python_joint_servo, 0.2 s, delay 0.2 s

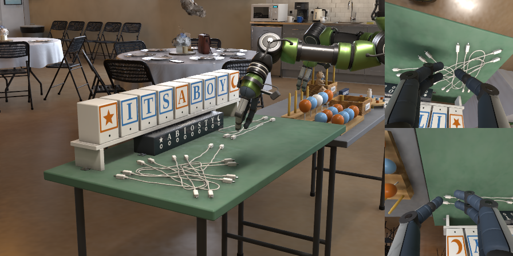R joints 16 -16 111 -36 -73 -97, 398 -372 963, 26 0 -97, 0 100 0, 21, tips 0 -20 146, 12 18 146, -12 18 146. L joints 16 -15 111 -36 -73 -97, 402 369 964, 26 1 -97, 0 100 1, 21, tips 0 20 145, 12 -18 146, -12 -18 146. Torso joints 813. Base. Camera -121 1831 1328, 41 -88 -24, -91 -42 -1
right.servo_j([0.284, -0.280, 1.945, -0.629, -1.273, -1.690])
right.gripper.move(0.021)
right.move_thumb(0.000, -0.020, 0.146)
right.move_index(0.012, 0.018, 0.146)
right.move_middle(-0.012, 0.018, 0.146)
left.servo_j([0.286, -0.270, 1.932, -0.633, -1.268, -1.688])
left.gripper.move(0.021)
left.move_thumb(0.000, 0.020, 0.145)
left.move_index(0.012, -0.018, 0.146)
left.move_middle(-0.012, -0.018, 0.146)
torso.move(0.813)
base.move(0.000, 0.000, 0.000)

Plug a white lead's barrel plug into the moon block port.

right.servo_j([0.285, -0.280, 1.946, -0.629, -1.273, -1.692])
right.move_thumb(0.000, -0.019, 0.145)
left.servo_j([0.285, -0.271, 1.934, -0.633, -1.270, -1.689])
base.move(0.095, 0.048, -0.051)
